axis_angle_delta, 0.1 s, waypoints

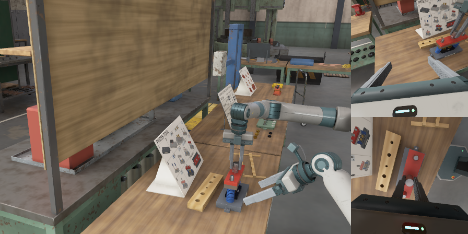R 654 38 160, 0 0 -100, -100 3 0, 27. L 583 381 233, 72 -30 -63, -39 -92 0, 128. Base. Camera 665 1400 798, 19 -94 -29, -98 -20 2

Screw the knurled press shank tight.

right position: 0.0 0.0 0.0; rotation: -0.01 0.01 -1.00 7.2; gripper: 0.0
left position: 0.0 0.0 0.0; rotation: -0.84 -0.54 0.01 0.2
base: 0.0 0.0 0.0
